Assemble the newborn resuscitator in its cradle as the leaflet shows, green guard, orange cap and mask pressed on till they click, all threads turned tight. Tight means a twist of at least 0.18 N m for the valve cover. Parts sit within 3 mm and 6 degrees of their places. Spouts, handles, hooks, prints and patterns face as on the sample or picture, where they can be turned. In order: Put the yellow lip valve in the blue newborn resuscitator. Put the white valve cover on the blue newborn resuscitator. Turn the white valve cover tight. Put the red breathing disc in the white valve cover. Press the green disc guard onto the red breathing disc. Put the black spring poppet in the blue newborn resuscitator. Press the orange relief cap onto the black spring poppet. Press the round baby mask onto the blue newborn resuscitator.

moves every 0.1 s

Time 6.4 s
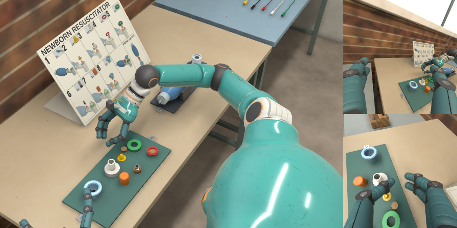C546 R450754471448576461434493575021t500480646i512518647m488518647e540738529 L436712383450507586585485551126t500575645i512426647m488426647e495740272

R502499480512482492500e469476494
R503498484512483493500e473475494
R505496487512484493500e475474493
R506495490512485493500e477474493
R506494493512485494500e479473492
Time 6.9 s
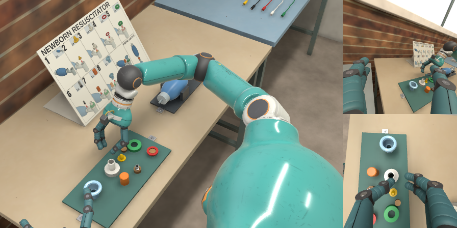C546 R453752463472590467413490548021t500480646i512518647m488518647e525724526 L436712383450507586585485551126t500575645i512426647m488426647e496740272

R506493496512486494500e482473492
R506491499511488494500e485473492
R506491500511489494500e487475492
R505491502510491494500e488476492
R505491503509492495500e491478493
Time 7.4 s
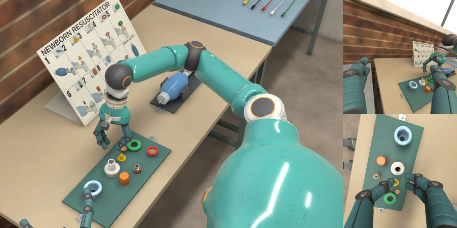C546 R456748463488598483403493525021t500480646i512518647m488518647e517709522 L436712383450507586585485551126t500575645i512426647m488426647e496740272

R505490504508492495500e492481493
R504490503508493496500e493482493
R504492503507495496500e495484494
R503492504505496497500e498485496
R503493503504496497500e499487497
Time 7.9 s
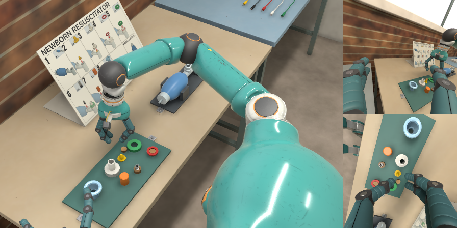C546 R459743465497600495401498512021t500480646i512518647m488518647e514700519 L436712383450507586585485551126t500575645i512426647m488426647e496740272

R503494503504497498500e497491496
R502495502503498499500e498494497
R501497501502498499500e500495499
R500498501501499499500
hold
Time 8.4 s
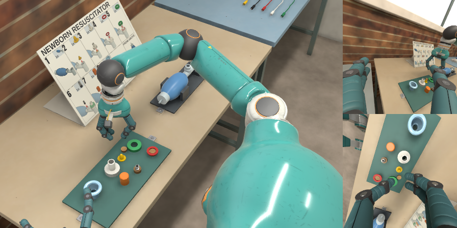C546 R460741466500600500400500508021t500480646i512518647m488518647e513696517 L436712383450507586585485551126t500575645i512426647m488426647e495740272

hold
hold
R501509502
R502518505
R502525508
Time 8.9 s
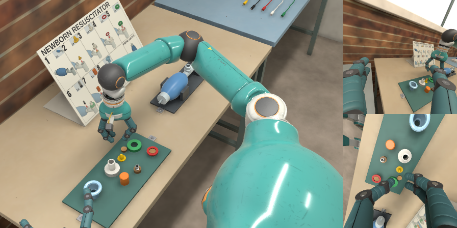C546 R460746468500600500400500508021t500480646i512518647m488518647e514698518 L436712383450507586585485551126t500575645i512426647m488426647e495740272

R501529509499500499500
R502531508
R501531506
R500528503
R500525500
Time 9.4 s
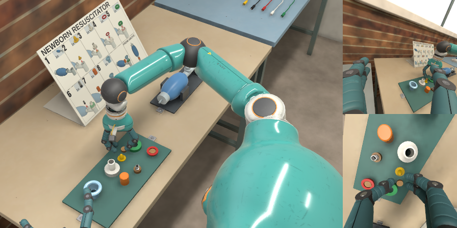C546 R461762471501600499400501508021t500480646i512518647m488518647e516706521 L436712383450507586585485551126t500575645i512426647m488426647e495740272

R500520499
R500516500e500504500
R500511500
R500506500
R500503500
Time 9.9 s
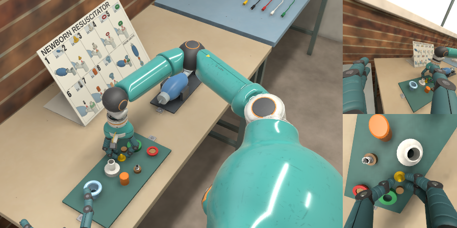C546 R461769471501600499400501508021t500480646i512518647m488518647e516709521 L436712383450507586585485551126t500575645i512426647m488426647e496740272

hold
hold
Rt500505500i500496500m500496500
R500500500t500506500i500495500m500495500
Ri500495500m500495500
Rt500506500i500495500m500495500
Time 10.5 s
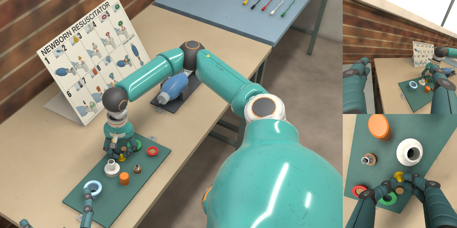C546 R461769471501600499400501508011t500486646i512514647m488514647e516709521 L436712383450507586585485551126t500575645i512426647m488426647e496740272

Rt500506500i500495500m500495500
Rt500503500i500497500m500495500
Rt500500499i500500499m500495500
Rm500495500
Rt500504498i500496498m500499499
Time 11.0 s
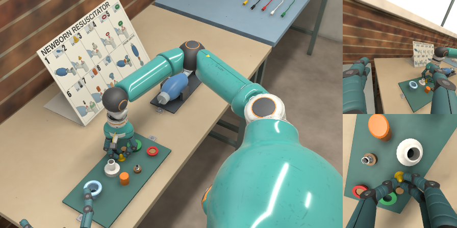C546 R461769471501600499400501508006t500487646i512514647m488507647e516709521 L436712383450507586585485551126t500575645i512426647m488426647e496740272

Rt500506499i500495499m500499499
R500498500
R500490500t500504499
R501480501
R502467503500501500500
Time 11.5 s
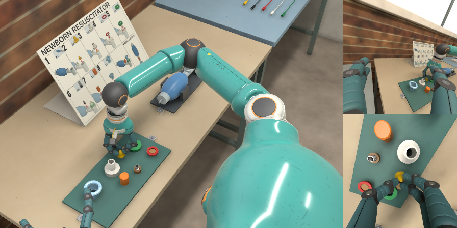C546 R461763471501600499400501508003t500490646i512514648m488507646e517707521 L436712383450507586585485551126t500575645i512426647m488426647e496740272

R504458507500502500500
R510458517500504500500
R517463528501505500500
R522474537501505500500
R524485542500505499500e539488517
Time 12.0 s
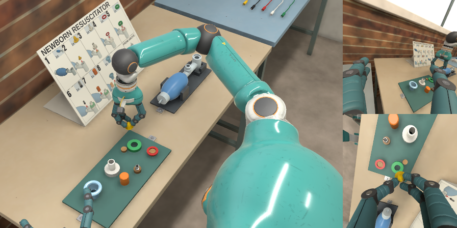C546 R468744483500600500401500515003t500490646i512514648m488507646e527698527 L436712383450507586585485551126t500575645i512426647m488426647e496740272

R526494544500506499500
R526497544500506500500
R526500545500505500500
R526500545500505500500
R526500545501506499500
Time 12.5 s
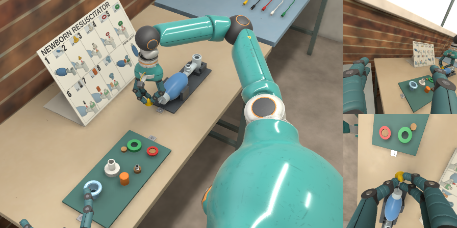C546 R484743510500600499404501527003t500490646i512514648m488507646e552694534 L436712383450507586585485551126t500575645i512426647m488426647e496740272

R526500545501506499500
R526500545500505500500
R526500546500505500500
R526500545500505500500
R526500545500506500500
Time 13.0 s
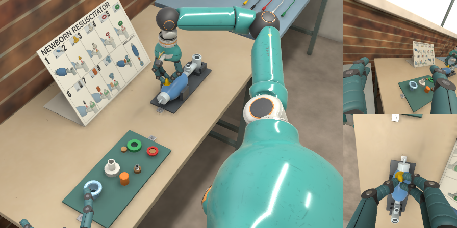C546 R499743535500600499407501537003t500490646i512514648m488507646e572690534 L436712383450507586585485551126t500575645i512426647m488426647e496740272

R526500545501506500500
R526500545501505500500
R526500545500505500500
R526500544500505500500
R525500543501505500500
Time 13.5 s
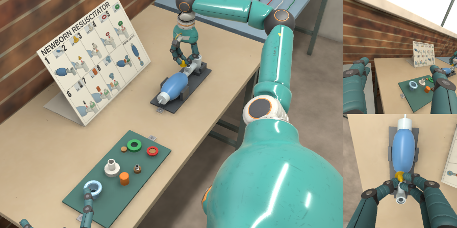C546 R514743560500600499411500546003t500490646i512514648m488507646e582687531 L436712383450507586585485551126t500575645i512426647m488426647e496740272

R524501542501505500500
R522502539500505500500
R519503534500504500500
R515504526501503499500
R511504520501502499500
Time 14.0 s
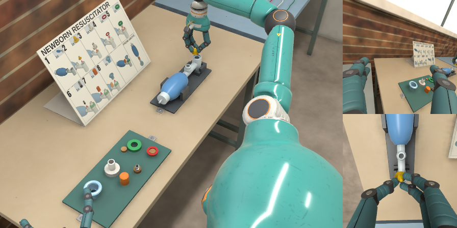C546 R524744578500600500415500553003t500490646i512514648m488507646e583687531 L436712383450507586585485551126t500575645i512426647m488426647e496740272

R507505513500501500500
R504506508
hold
hold
R500500500
hold
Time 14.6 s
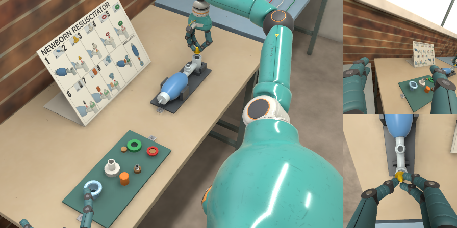C546 R526746582500600500415500553003t500490646i512514648m488507646e582688531 L436712383450507586585485551126t500575645i512426647m488426647e496740272

hold
hold
R500503500500500501500
R501506501501500502500
R502508503501500503500
R501509503500500504500
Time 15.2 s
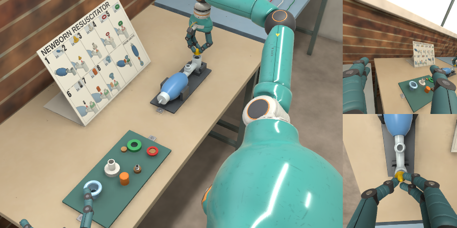C546 R527748582497600501415497553003t500490646i512514648m488507646e583687531 L436712383450507586585485551126t500575645i512426647m488426647e496740272

R500511502500500503500
R501512502500500502500
R500509501
R500506501
R500504500
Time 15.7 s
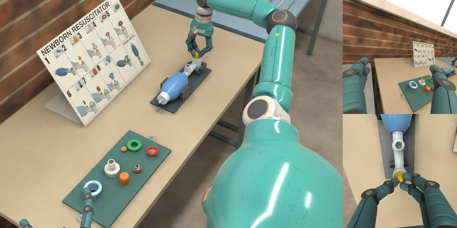C546 R527753583494600501416494553003t500490646i512514648m488507646e584687531 L436712383450507586585485551126t500575645i512426647m488426647e496740272

hold
hold
hold
R500501500t500501500i500497499
R500500500t500499500i500499500
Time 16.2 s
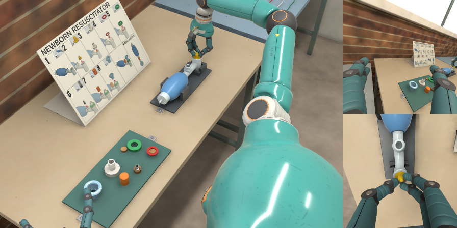C546 R527753583494600501416494553003t500490645i512514648m488507646e584687531 L436712383450507586585485551126t500575645i512426647m488426647e496740272

Rt500498500i500502500m500502500
R499498500t500497500i500503500m500503500
R499490499t500496500i500504500m500505500
R498481495500499500500t500492500i500507499m500510500
R491478483501495500500t500485500i500513499m500518501
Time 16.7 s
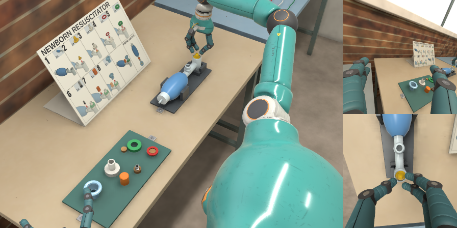C546 R526748581494600501415494552016t500483646i512520647m488513646e584687530 L436712383450507586585485551126t500575645i512426647m488426647e496740272

R483478470501491500500t500478500i500520499m500524501
R478484461501487499500i500514500
R476492457501485499500m500512500
R475497455500485499500
R475499455500485499500
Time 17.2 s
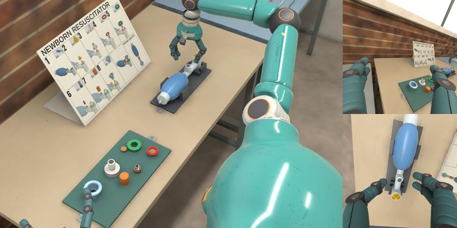C546 R513742559495600501404495529055t500463646i512535647m488535647e586685529 L436712383450507586585485551126t500575645i512426647m488426647e495740272

R474500454500484499500
R474501454500485499500
R475500455500485499500
R475500456500485500500
R475500456500485500500
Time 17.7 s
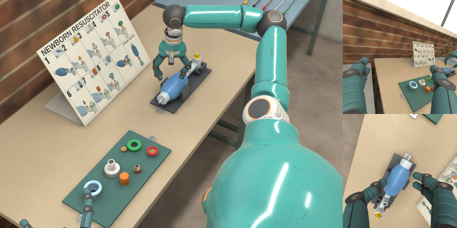C546 R499742534496600501400496499055t500463646i512536647m488536647e577689533 L436712383450507586585485551126t500575645i512426647m488426647e495740272

R474500455500485499500
R474500455500485499500e464512505
R474501455500485499500e461508502
R474500455500485499500e459509500
R474500454500485500500e455512497
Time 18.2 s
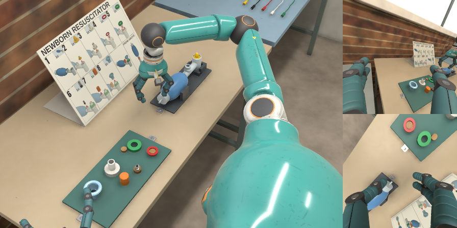C546 R485742511498600500404498473055t500463646i512536647m488536647e556695535 L436712383450507586585485551126t500575645i512426647m488426647e496740272

R474500455500485500500e454513494
R474500455499485499500e453511490
R474500455499485499500e453507486
R475500455500485500500
R475500455500485500500
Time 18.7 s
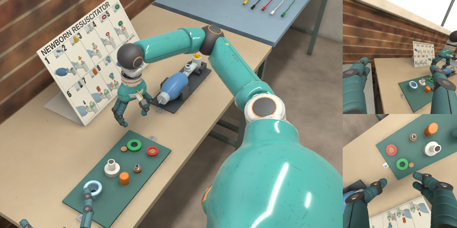C546 R470742483499600500417499444055t500463646i512536647m488536647e530700529 L436712383450507586585485551126t500575645i512426647m488426647e495740272

R474501455499485499500
R475505455499485499500e461498474
R476510458500485500500e467494474
R480515465500487500500e473500477
R485519473499489500500
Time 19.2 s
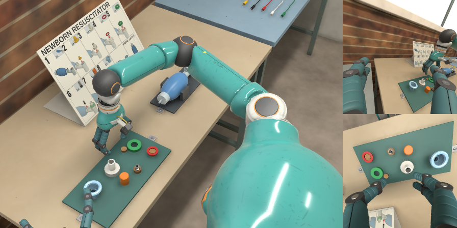C546 R457747461501600500435500424055t500463646i512536647m488536647e510701515 L436712383450507586585485551126t500575645i512426647m488426647e496740272

R490521483499492500500
R494520490500494500500
R498516495
R500511499
R500506500
